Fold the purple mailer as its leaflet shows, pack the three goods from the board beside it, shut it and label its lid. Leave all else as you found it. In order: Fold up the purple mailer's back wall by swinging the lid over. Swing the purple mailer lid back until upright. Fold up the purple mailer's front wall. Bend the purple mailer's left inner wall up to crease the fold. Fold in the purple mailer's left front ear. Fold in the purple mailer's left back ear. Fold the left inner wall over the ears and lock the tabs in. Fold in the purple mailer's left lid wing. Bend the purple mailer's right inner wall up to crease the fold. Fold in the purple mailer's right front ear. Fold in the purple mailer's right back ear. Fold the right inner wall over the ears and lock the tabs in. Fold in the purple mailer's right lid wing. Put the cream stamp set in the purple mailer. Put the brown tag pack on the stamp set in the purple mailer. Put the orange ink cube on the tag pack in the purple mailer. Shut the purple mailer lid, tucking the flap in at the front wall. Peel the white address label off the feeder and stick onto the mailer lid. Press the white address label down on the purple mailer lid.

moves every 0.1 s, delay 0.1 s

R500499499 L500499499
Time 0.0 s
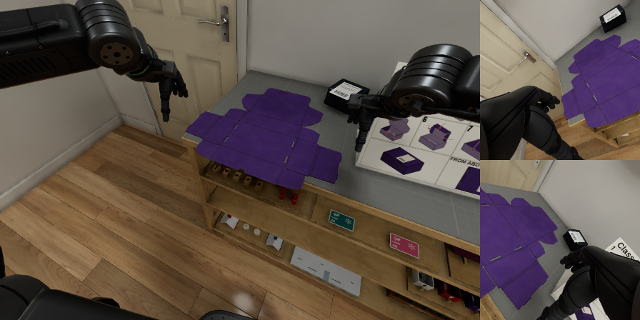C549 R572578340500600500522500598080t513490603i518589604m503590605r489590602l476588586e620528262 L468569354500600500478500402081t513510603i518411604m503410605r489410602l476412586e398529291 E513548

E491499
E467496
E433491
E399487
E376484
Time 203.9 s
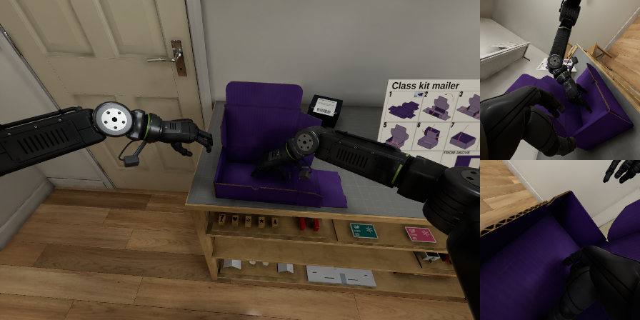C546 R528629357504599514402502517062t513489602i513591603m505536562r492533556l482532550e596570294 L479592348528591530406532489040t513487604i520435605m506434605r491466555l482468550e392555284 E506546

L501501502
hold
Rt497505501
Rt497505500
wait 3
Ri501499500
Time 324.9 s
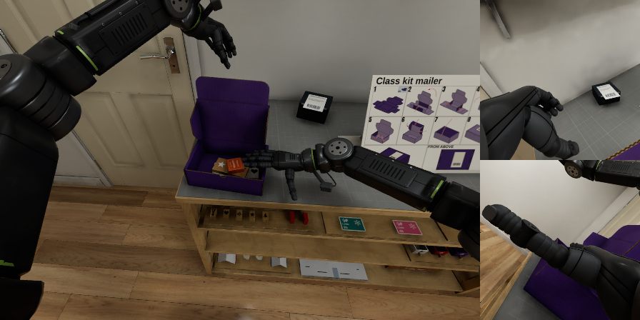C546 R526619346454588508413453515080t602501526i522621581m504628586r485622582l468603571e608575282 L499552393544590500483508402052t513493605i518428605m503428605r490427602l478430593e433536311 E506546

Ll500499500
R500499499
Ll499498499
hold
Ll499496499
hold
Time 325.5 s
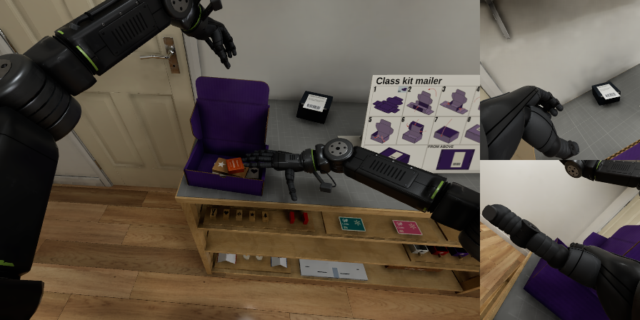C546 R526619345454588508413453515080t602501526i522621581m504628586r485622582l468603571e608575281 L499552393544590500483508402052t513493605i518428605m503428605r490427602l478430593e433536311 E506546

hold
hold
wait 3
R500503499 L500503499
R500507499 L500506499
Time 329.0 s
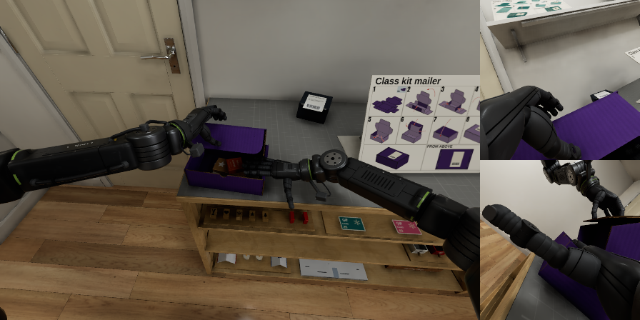C546 R526628347453588510413452515080t602501526i525624576m502635577r485625578l466608565e606582282 L493584359552574542485557419058t513498605i518428605m503428605r490427602l477426592e398562291 E506546

Ri495490512m502500500r499501499l502492510 Lt497500499
Ri494489511m501496506r499504494l502492510 L500501503499500500500t498500500i500503500m500503500r500503500l500501500
Ri494493507m500496505l502492508 L501501506493499502500t499493500i500505500m500505500r500505500l500504500
Ri496498502m500497504l501495505 L501502510486499503500t500487500i500505500m500505500r500505500
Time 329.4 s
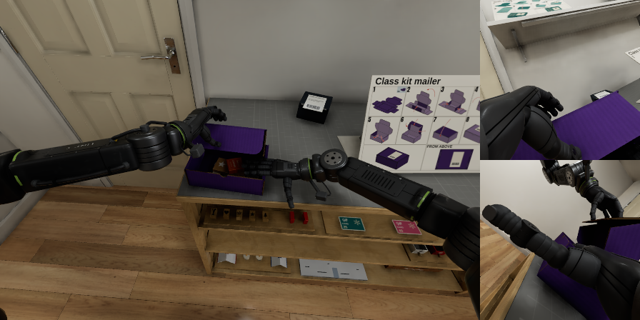C546 R526627347453588510413452514080t602501526i521617585m504632581r484626577l467603572e606582282 L493584359552574542485556419057t513499604i518429605m503430605r490429602l477427592e398562291 E506546

Ri499502497r501499502l499497502 L502502512481499504500t499488500i500505500m500505500r500505500l500503500
Ri503504494m500504494r501497504l499500500 L503502513479500504500t499496500m500502500r500504500l500505500
Ri506504494r501497504l498502498 L503502512478500504500t500485499i500510499m500505499r500506500l500508500
R501508500i508504494m500504493l499502498 L503501512478500504500t501471494i499516497m500509498r500504499
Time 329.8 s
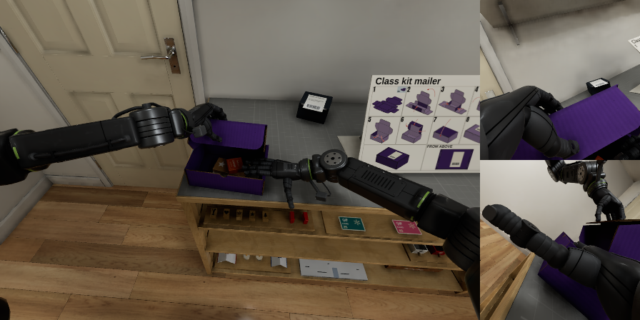C546 R526628347453588510413452514080t602501526i521621580m504631583r485625578l466603572e606582282 L493585362549583525484537408045t514492605i518435605m503434605r490434602l477433592e400556294 E506546

R500501499i507502498m500504493r499502497l500501499 L502499511482499503500t502464490i499518496m500510498r500505499e514479512
R503492498497499500500i503497505r499504494l502499502 L503497510487500503500t500478494i499511498m500506499r500504499e514482511
R516488496i497496506m499504493r498504494l503497504e511488496 L502497510490500502500t499489497i500511498m500508499r500502500l500505500
R531485494i491492510m500502498r499502497l503495506 L501497508492500502500t498498500i500508499m500506500l500510500
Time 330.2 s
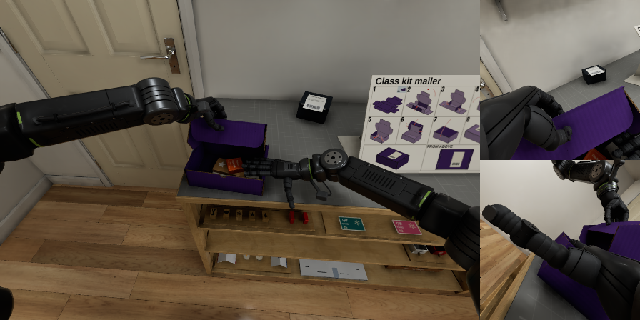C546 R526627346454588509413453514080t602501526i528622579m504634579r485627575l466605570e606581281 L493584364546588508483517403016t515472602i517445604m503442604r490440601l477438592e405549298 E506546

R544486491499500500500i493497504m500499502r500497504l501498502 L501498505494500501500t498501501i500505500
R550486490i498500499m500496506r501495507l500501499 Lt498502500i500501500m500502500
R551482490i501503496m500494507r501495507 Lt498501500i500499500m500500501
R550476491m500497504r501497504l500502498e523483479 L500502499501499500500t498501500
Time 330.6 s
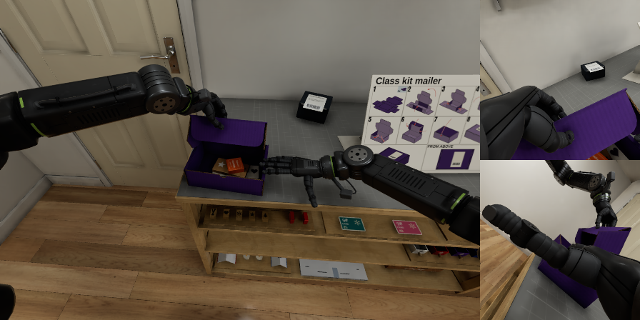C546 R541622343454588508413453515080t602501526i521618584m503632582r484624579l468603573e613577276 L493583366545589501483510402019t514479604i518448604m503446604r490440602l477447592e407546299 E506546

R545471492m500498502 L499506493507499499500t498501500i500498500
R538472493m500499501 L497511486513499498500t499501500i500498501m500499500r500499500
R524480495 L496515480519500497500t499501500
L496518477522500496500t499501501i500499501
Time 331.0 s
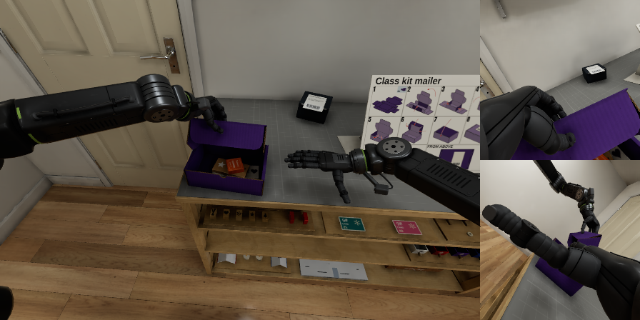C546 R556613341453588508413453515080t602501526i522620581m503629585r485622582l468604571e621572269 L493585364546588509484519403024t514482604i518446605m503445605r490440602l477447592e405547298 E506546

Rl499500500 L496520477524500496500
L497521478524500495500t498500500i500499500r500499500
L497522479524501495500
Rl500500499 L497523480524501495500
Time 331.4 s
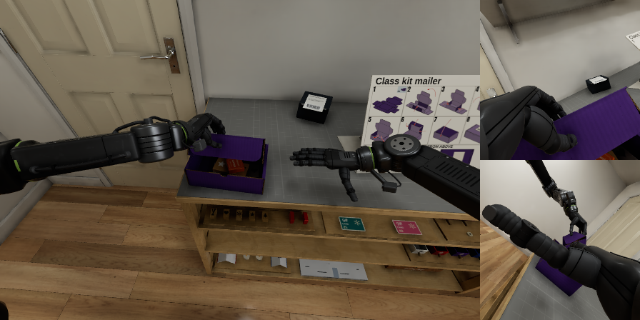C546 R557612340454588508413453515080t602501526i522620581m503629586r485622582l467604571e622570268 L492591357549581532485544412027t515484605i518445605m503444605r490439602l477446592e399558292 E506546

L497524481524500495500t498499500
Rl500501498 L497525482524500495500e497540481
L498525485523500495500
L498523487520501496500
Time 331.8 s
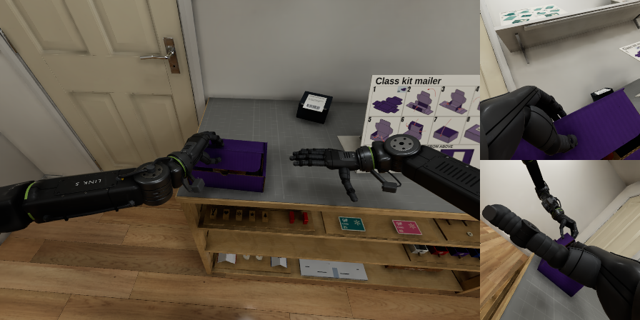C546 R557612340454588508413453515080t602501526i522620581m503629586r485622582l468603572e622570268 L491598352553567553487567427028t515485605i518444605m503444605r490438602l477446592e396572285 E506546

Rl499503497 L498518489508501498500
L497510492494500500500
Rl500501498 L497504494484500502500
Rl501499501 L498500495479500503500
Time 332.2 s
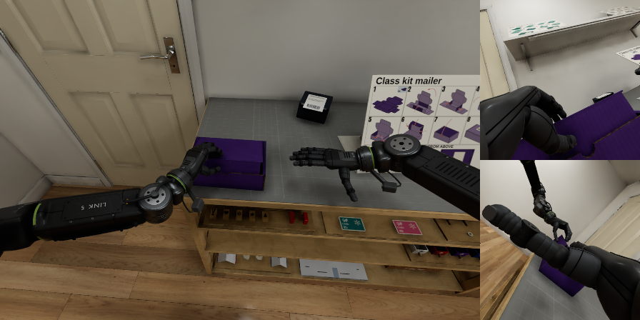C546 R557612340454588508413453515080t602501526i522620581m503629586r485622582l467605570e622570267 L490604349554562557488572432028t513484605i518444605m503444605r490438602l477446592e396579281 E506546

L499499496479500504500t499498500i500495500m500495500l500491499
L500500497478500505500t500502500i500492500m500492500r500497500l499489500
L500500498482500506500t500502500l500488499
L500500498m500497500l500494500
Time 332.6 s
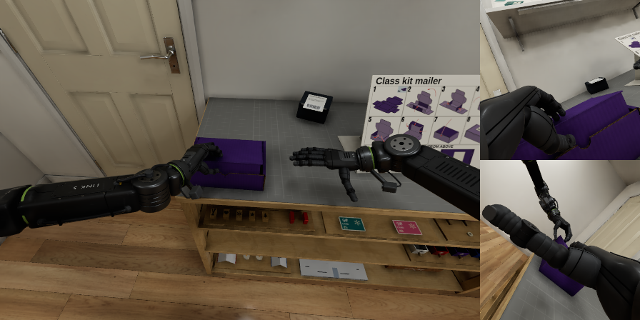C546 R557612340454588508413453515080t602501526i522620581m503629586r485622582l468604571e622570268 L490604348550577539485552416033t513484605i518438605m503437605r490436602l477437592e395572284 E506546

Ll500498500
hold
Lm500501500r500502501l500501500
hold
L500500499497501501500
R499499499 L499501499492501504500
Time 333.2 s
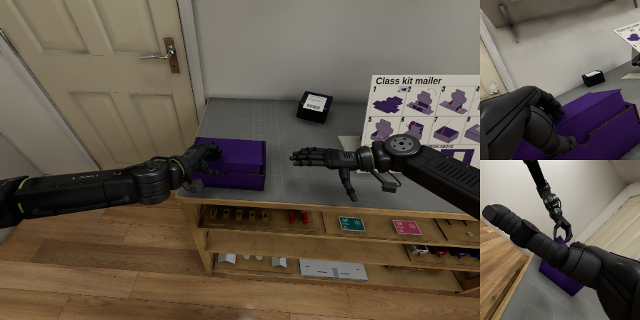C546 R557612340454588508413453515080t602501526i522620581m503629586r485622582l468604571e622570268 L490604348548581534484546413037t513485605i518436605m503436605r490434603l477434592e395569285 E506546

L499502500488503507500r500503500
L499503500486505511500
L499504500488509513500r499503499
L498505499490512514500
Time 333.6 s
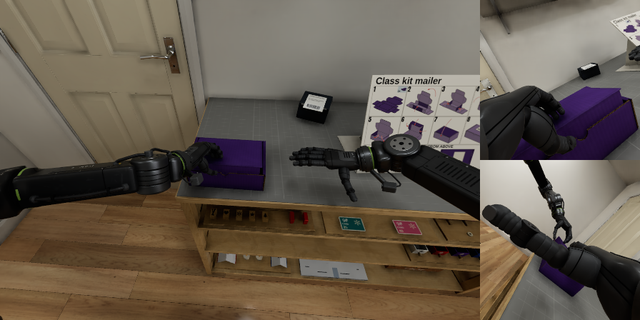C546 R557611340454588508413453515080t602501526i522620581m503629586r485622582l468604571e622570268 L489605347543587523478535409036t513485605i518436605m503436605r490435603l477434592e396564288 E506546

L497506499494515514500
L497507499497516513500
L497508499499516512500r500501500
L498510499501514510500r500499500
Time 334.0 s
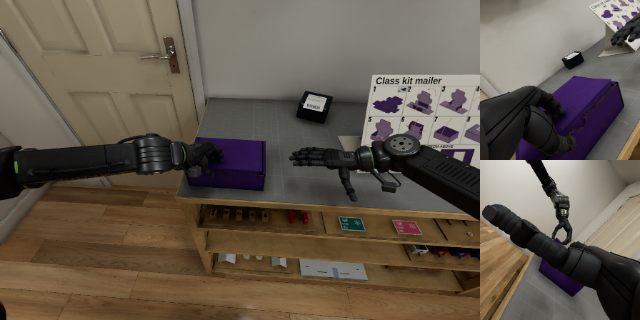C546 R557611340454588508413453515080t602501526i522620581m503629586r485622582l468604571e622570267 L488608347531595510459522411037t513485605i518436605m504436605r489437602l477434592e398557291 E506546

L498511500501510507500
L499511499
L499508499
L500505499r501499500
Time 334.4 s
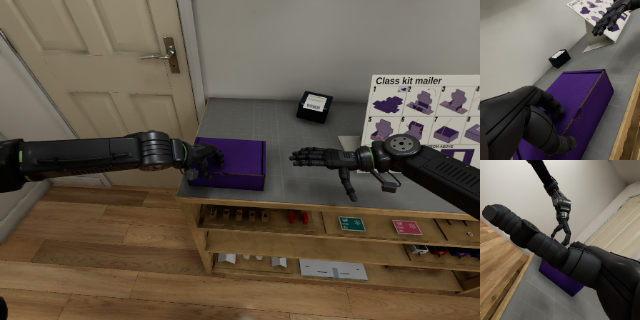C546 R557611340454588508413453515080t602501526i522620581m503629586r485622582l468604571e622570267 L487611347523597507446518418037t513485605i518436605m504436605r489436602l477434592e399555292 E506546

hold
Lm500502501
hold
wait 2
Rt499497507i500498503m500499501
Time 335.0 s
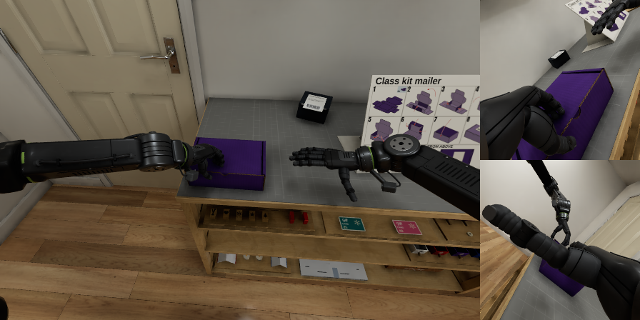C546 R557612340454588508413453515080t602501526i522620581m503629586r485622582l468604571e622571268 L488612347523597508446519418037t513485605i518436605m504436604r490436602l477434592e399556293 E506546

Rt489489532i499490511m500493507r501497503l500499501 Lm499501502
Rt470485553i497479518m500483514r502489510l502497504
Rt447488558i496473518m500473515r503480515l504494507
Rt427499544i497481511m500473511r503476515l507488512
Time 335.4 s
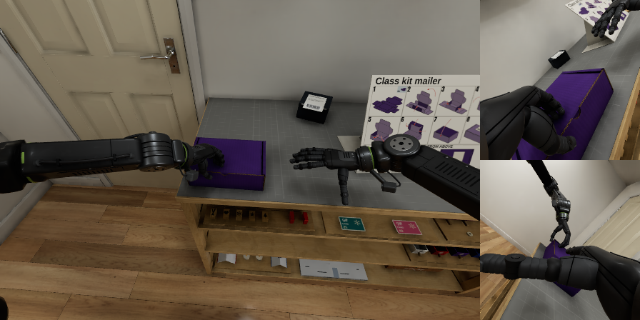C546 R557611340454588508413453515080t583487570i520606596m504616597r487614589l469602573e622571268 L488611347523597508446519418036t513485605i518436605m503436605r490436602l477434592e399556293 E506546

Ri499489505m500481506r502484509l506487511 Lm500501502
R499499500m500489502r501488505l504491507
Rt486504502
Rt493503501i500496501m500496500r500495501l501498501 Lt500501500i500499500m500499502r500499500l500499500
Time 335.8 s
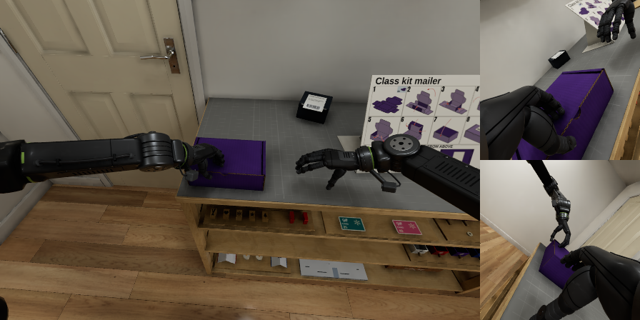C546 R557611340454588508413453515080t519488603i518590604m504591605r489592602l475589585e622571268 L488611348523597508446519418036t513485605i518436605m503436605r490436602l477434592e399556293 E506546

R501498500501504501500t495508502i500488502m500492501r500492500l501495503 L498499500499502501500t500507500i500493500m500493502r500493500l500494500e500493501
R502497501502508502500t498512501i500484501m500488500r500488500l501491504 L497492502499504501500t500512500i500488500m500486501r500488500l500489499e500488501
R504495501504514504500t499514500i500486500m500488500r500488500e506500492 L495485505500510501500t500516500i500484500m500481501r500484500l500487497e500481500
R504493501506517505500t500511500i500489500m500488500r500488500l500493503e512503476 L494480508501515500500t500517499i500485500m500478498r500483500l500487495
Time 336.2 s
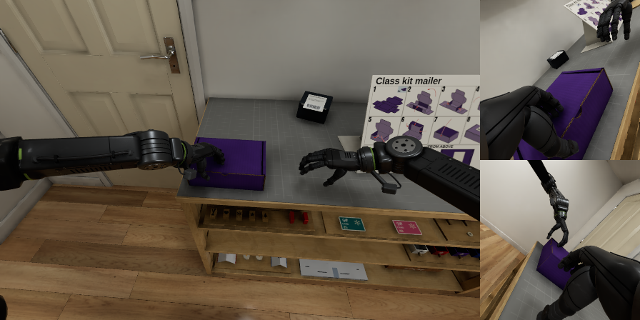C546 R557611341453587511415452519066t513499605i518575605m504580605r489581602l477581589e623570266 L487610348522597507443518420055t513494605i518427605m503427607r490426602l477425591e399554292 E506546

R505492500507520506500t500510500i500488500m500488500r500488500l500492502e512506473 L491481510502520500500t500514498i500490499m500486498r500490500l500490495
R505493500507521506500t500513500i500488500m500488500r500488500l500487502e511508473 L490484512503522500500i500493499m500493499r500494500l500493497
R505493501506521506500t500511500i500495500m500488500r500488500l500486501e509507475 L490486514504523501500m500499500r500496500
R504493502506521506500t500509500i500496500m500495500r500495500l500490500 L490489514504523501500
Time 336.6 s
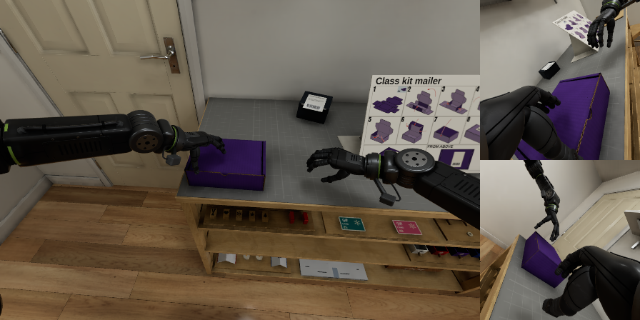C546 R559608342452583529424444534037t512514605i518561605m504565605r489565602l477568592e627572258 L484605351523597504426520435081t513510603i518412605m503410605r490412602l477412586e399548292 E506546

R504493502507521506500t500503500m500496500r500496500l500497500 L491490513504524500500
R504492502507521506500t500500499i500499500m500499500l500498500 L491491512503524500500
R504493501507521506500t501507498i500495499m500496499 L491492512504525500500
R503493502507521507500t500501500i500499500m499500500 L490493512504524500500
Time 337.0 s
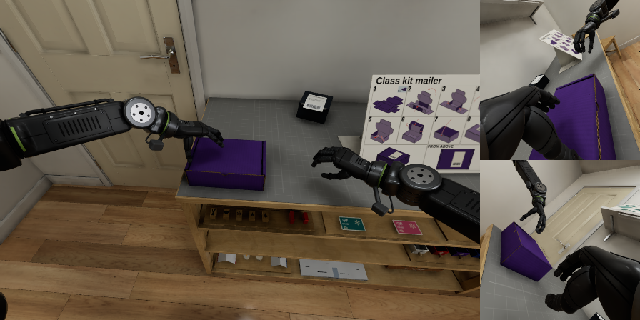C546 R561606344456577547438436546028t513519604i518559605m504560605r489560602l476562592e629573250 L481601356522597501411521459081t513510603i518411604m503410605r490410602l477413586e400551293 E506546

R504493502507521507500t500506499i500497499m500499499 L490494513504524500500
R503493502507521506500t500498501i500502501m500500501 L490495513503524500500
R503493502506520506500 L490495513503524501500e524504519
R503493502506520506500 L490496513503523501500e527501520
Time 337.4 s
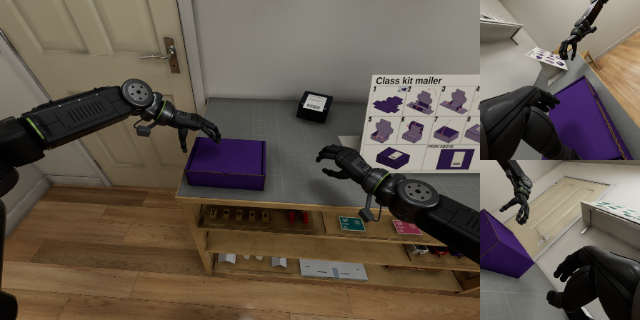C546 R562603345464569562456428554023t513522604i518558605m503559605r489559602l476561592e630577245 L477599361522597498403522486081t513510603i518411604m503410605r490410602l477413586e405556298 E506546

R504493502507521506500i500501500e492522494 L491495512504522501500
R503493502507521506500e490524496 L492496511504520501500
R503493502507521506500 L494498507503514501500
R503493502507521506500
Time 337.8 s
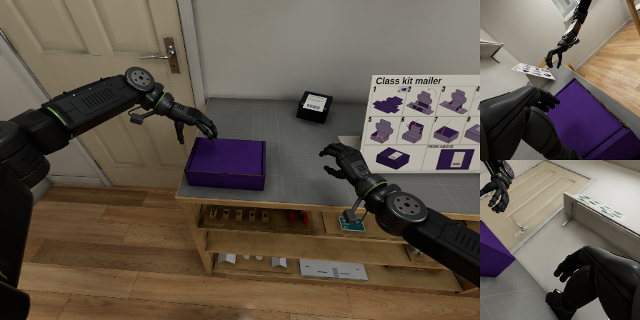C546 R564601346476562574475422557026t513520605i518559606m503559606r489559602l476561592e628583242 L474598365521598497403521512081t513510603i518411604m503410605r490410602l477413586e413556304 E506546

R503493502507521506500
R503493503507521506500 L500499499500501500500
R502493503506521506500
R503493503506521506500 L500499499
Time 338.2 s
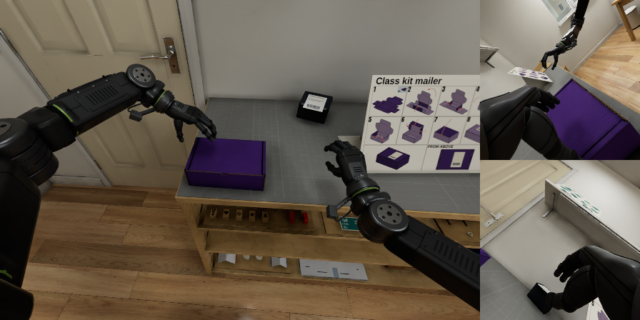C546 R566598348491555583495416554026t513520605i518559606m503559606r489559602l476561592e623591243 L474598366521598497404521517081t513510603i518411604m503410605r490410602l477413586e416556305 E506546

R503493503506521506500
R503492503507521506500
R502493503506520505500
R501494502506518505500
